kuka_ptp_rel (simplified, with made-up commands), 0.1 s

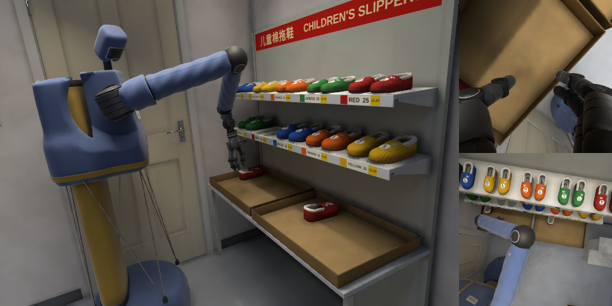R joints 107 6 -126 106 -62 1 -39, 697 27 209, 13 -15 -98, -71 -70 2, 72, tips 0 -48 176, 15 47 178, -15 46 178. Torso joints 668. Base. Camera 171 -1548 729, 27 93 -26, 95 -31 -9

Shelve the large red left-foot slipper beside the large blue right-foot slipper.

PTP_REL {A1 -0.66, A2 -2.45, A3 -0.47, A4 -1.94, A5 0.24, A6 -1.07, A7 -3.10}
GRIP(71.9)
